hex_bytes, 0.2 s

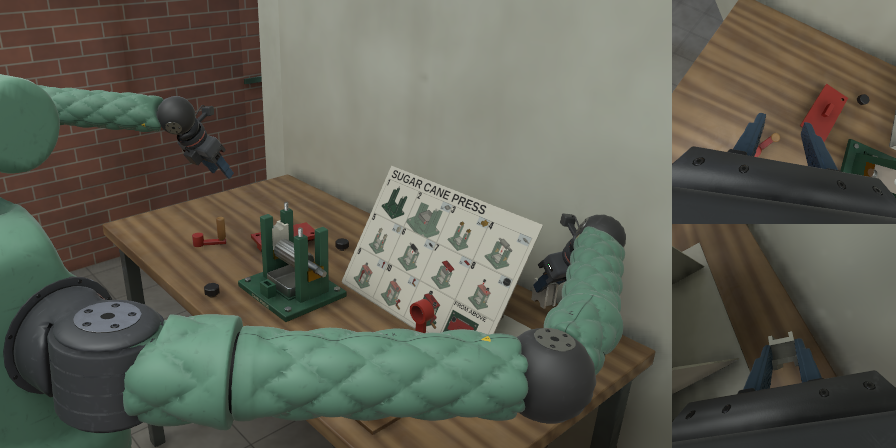R 456 713 1216, -22 81 54, 92 0 38, 30. L -299 578 1568, 36 82 44, 77 1 -64, 50. Base. Camera 784, 0 42 91, 100 0 0

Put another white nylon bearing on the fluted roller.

82C7FC7C6800800800FF58008008008008008008B0800800800
